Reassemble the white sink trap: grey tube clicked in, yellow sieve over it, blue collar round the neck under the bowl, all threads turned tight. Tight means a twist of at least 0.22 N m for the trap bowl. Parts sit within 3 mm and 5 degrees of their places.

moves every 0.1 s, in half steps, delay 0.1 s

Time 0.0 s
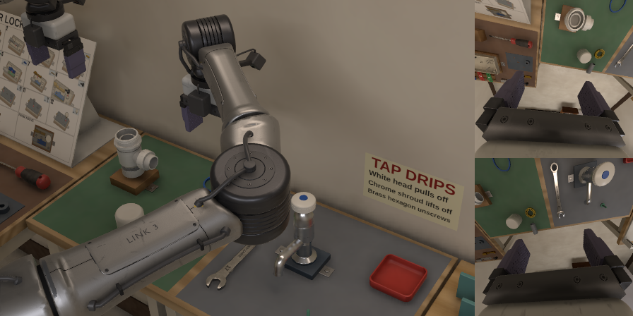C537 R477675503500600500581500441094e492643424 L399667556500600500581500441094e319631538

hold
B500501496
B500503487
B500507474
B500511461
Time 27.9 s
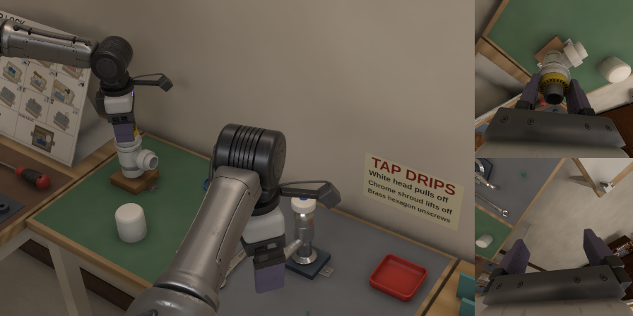C537 R493676426500600500529500404094e457644354 L423716567500600500508500400047e343653570

L500500500500500500512
hold
hold
hold
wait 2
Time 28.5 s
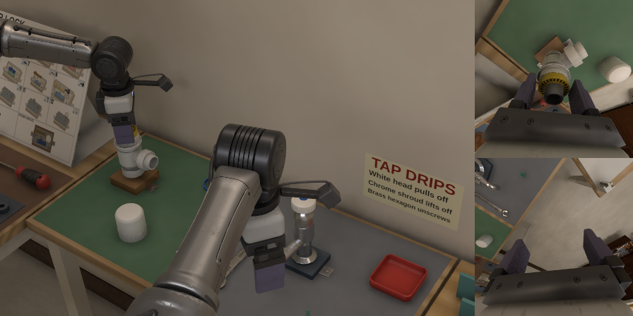C537 R493676426500600500529500404094e457644354 L423716567500600500508500400059e343653570

L500500500500500500523
L502484500
L504460499500502500500
L521446497500510500500
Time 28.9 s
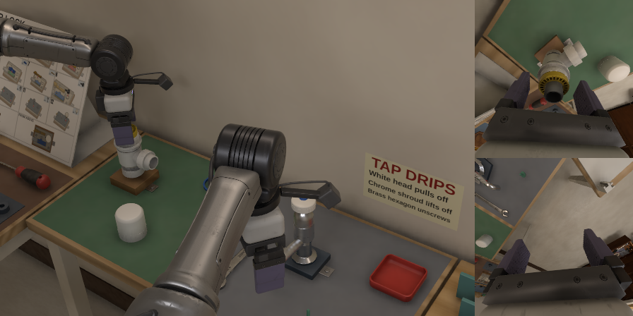C537 R493676426500600500529500404094e457644354 L423711567500600500506500400082e343652570

L543450493500518500500e538480496
L573478488500530500500e569488487
L598514486500542500500e598502477
L611550483500548500500e612522467
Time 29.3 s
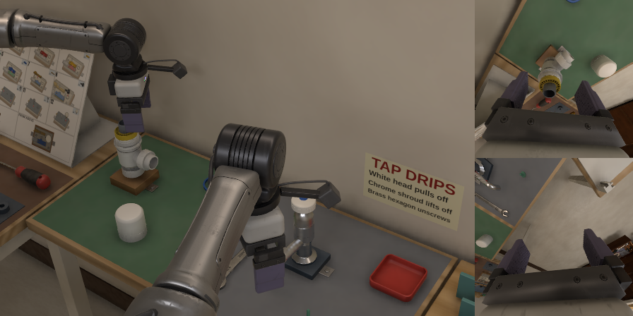C537 R493676426500600500529500404094e457644354 L437708565500600500487500401082e356651568

L611570481500548500500e615534457
L607586482500546500500e613544446
L600596484500542498500e611550437
L585594487500536498500
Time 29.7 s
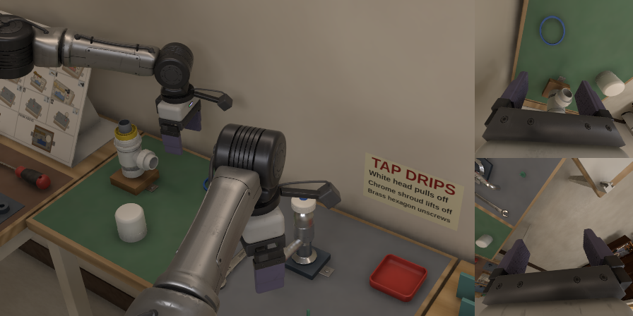C537 R493676426500600500529500404094e457644354 L462727561500600499452499412082e380659557

L568588489502530499500
L543572493502520499500
L521554499
L505532503500502500500
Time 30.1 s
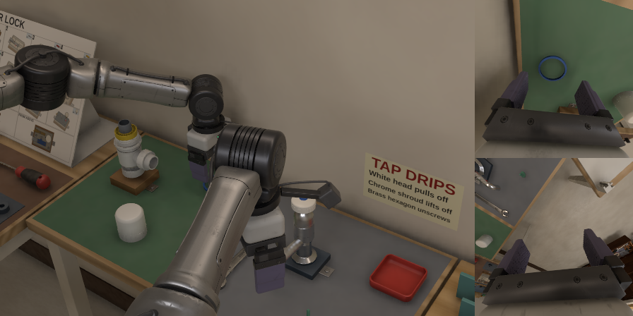C537 R493676426500600500529500404094e457644354 L469739559500600500442500419082e392669545

L501514502
hold
hold
hold
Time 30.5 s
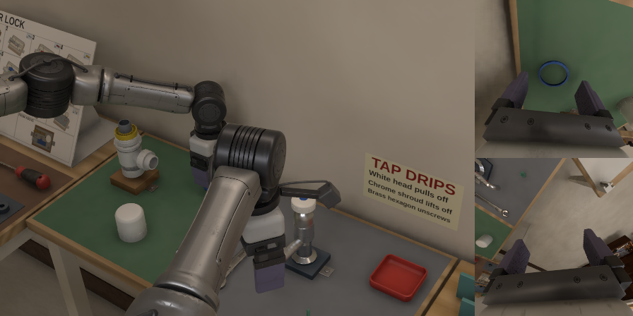C537 R493676426500600500529500404094e457644354 L470741559500600500442500419082e393670544

L500502500500500500491
L500512500
L500524500
L500532500
L500532500
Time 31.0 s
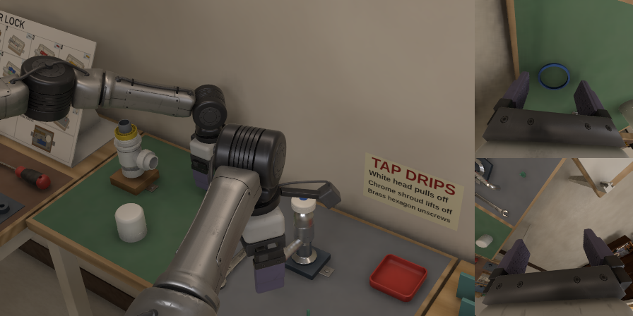C537 R493676426500600500529500404094e457644354 L470745559500600500442500419073e394672543

L500524500
L500516500
hold
L500502500
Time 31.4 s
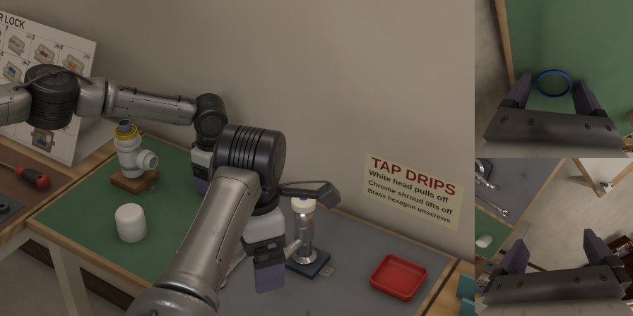C537 R493676426500600500529500404094e457644354 L469749559500600500442500419073e395675541

hold
L500500500502500500479
L500502500
L500502500500500500500
hold
